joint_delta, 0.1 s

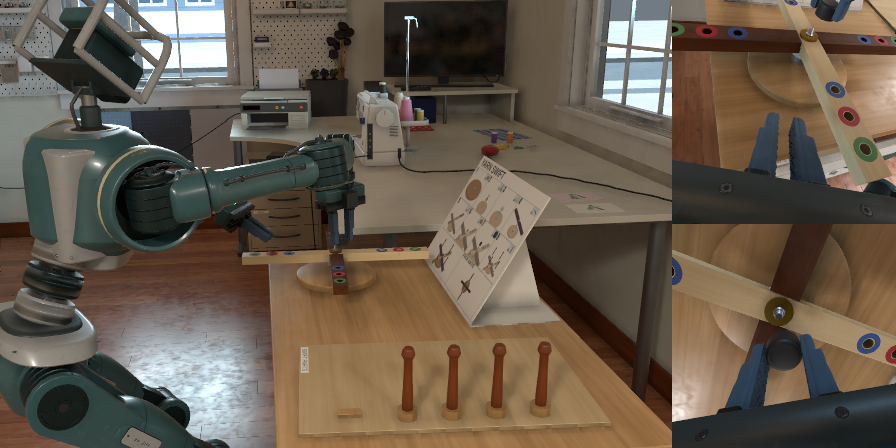R joints 96 15 -100 68 -82 85 -39, 554 -68 113, 1 -1 -100, 100 3 1, 31. L joints 18 47 -26 122 -115 51 -13, 462 121 87, 50 -69 -52, -80 -59 1, 12. Torso joints 260. Base. Camera -391 -1362 625, 56 78 -29, 81 -59 -1

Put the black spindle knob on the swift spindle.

R500496501496500500500469
